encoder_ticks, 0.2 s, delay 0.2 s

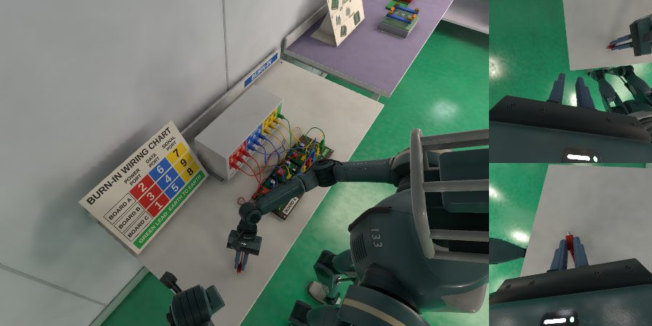R joints 52 -1 -76 67 79 -61 -53, 401 180 35, -19 59 -79, 95 32 1, 13. L joints 77 81 -60 115 95 -102 12, 381 380 292, 8 -3 -100, -38 -92 0, 22. Torso joints 461. Base. Camera 251 398 1055, 30 -48 -82, -84 -54 1
2640,2036,1183,2810,2946,1357,1446,13,2929,2969,1365,3358,3124,887,2182,22,461,0,0,2048

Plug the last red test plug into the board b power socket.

2750,2095,1224,2941,3008,1236,1518,0,2928,2969,1365,3358,3124,888,2182,22,461,0,0,2048
